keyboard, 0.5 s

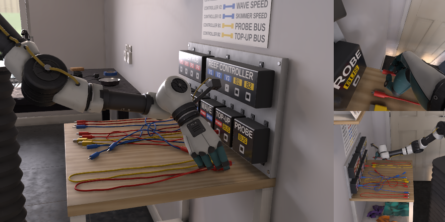R 142 341 749, 48 88 8, 17 0 -99, 1, tips 17 34 106, 19 57 108, 6 44 66, -10 40 59, -21 41 54. Base. Camera 373, 0 26 97, 100 -1 0

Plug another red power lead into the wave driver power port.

> a2 r6 s1 x1 middle 0 1 -4 ring -1 2 -2 little -1 1 -3
